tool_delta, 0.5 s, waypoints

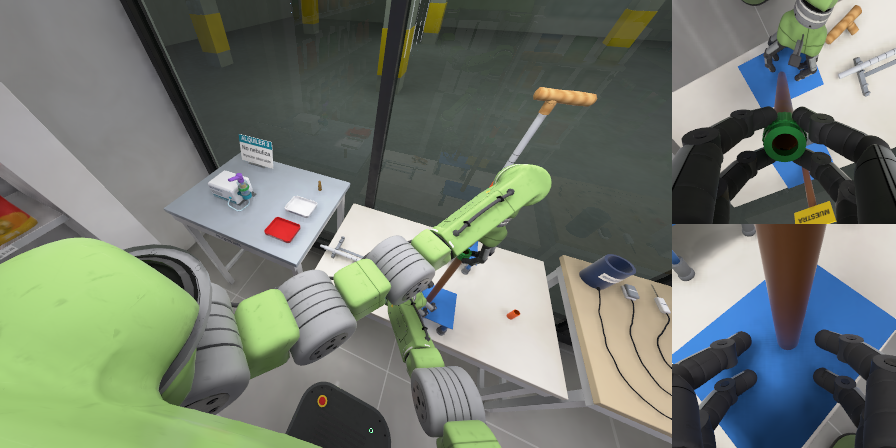R 338 842 357, 63 74 23, 35 0 -94, 51, tips 19 -34 147, 18 33 147, -18 34 146, -18 -33 146. L 368 538 363, -1 100 2, -62 -2 79, 11, tips 19 14 145, 18 -14 146, -18 -12 145, -18 13 146. Base. Camera 1663, 0 75 66, 100 0 0

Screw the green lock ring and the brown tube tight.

R494504506500500500501t500500500i500500500m500500501r500499500 L499500501500497639489t499491496i500516493m500512494r500485493 B500500500
